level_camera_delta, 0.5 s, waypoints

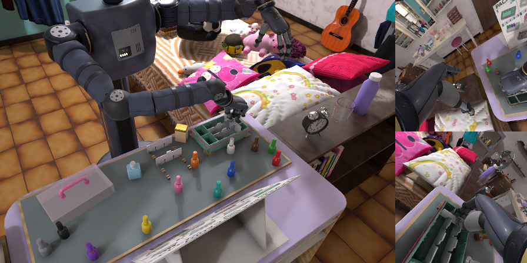R 157 753 886, 6 100 2, 81 -6 58, 0, tips 15 40 125, 25 54 126, 7 53 126, -10 43 56, -22 42 51. L 264 492 948, 0 100 0, -67 0 74, 96, tips 15 12 123, 21 -106 124, 4 -106 125, -13 -107 122, -28 -104 102. Base. Camera 831, 2 68 73, 100 -3 0

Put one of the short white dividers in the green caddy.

R500518500500500500501t501510497i499496499m499495498r500500500l501499501 L500500499500500500500 B500500500
